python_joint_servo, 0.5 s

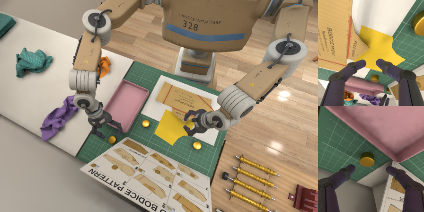R joints 103 23 -117 42 -54 25 2, 637 -319 837, 37 19 -91, -46 89 0, 62, tips 0 -40 146, 0 39 146. L joints 101 -4 -103 40 -67 34 -27, 507 8 845, -5 -44 -90, 98 16 -13, 19, tips 0 18 146, 0 -17 146. Torso joints 385. Base. Camera 682 -25 1522, -31 -15 -94, -25 97 -7
right.servo_j([1.799, 0.410, -2.046, 0.725, -0.935, 0.435, 0.036])
right.gripper.move(0.062)
right.move_thumb(0.000, -0.040, 0.146)
right.move_index(0.000, 0.039, 0.146)
left.servo_j([1.757, -0.075, -1.796, 0.696, -1.177, 0.601, -0.471])
left.gripper.move(0.019)
left.move_thumb(0.000, 0.018, 0.146)
left.move_index(0.000, -0.017, 0.146)
torso.move(0.385)
base.move(0.000, 0.000, 0.000)

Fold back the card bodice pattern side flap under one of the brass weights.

right.servo_j([1.764, 0.308, -2.151, 0.511, -0.895, 0.585, 0.013])
left.servo_j([1.687, -0.040, -1.708, 0.708, -1.154, 0.487, -0.358])
left.gripper.move(0.020)
left.move_index(0.000, -0.018, 0.146)
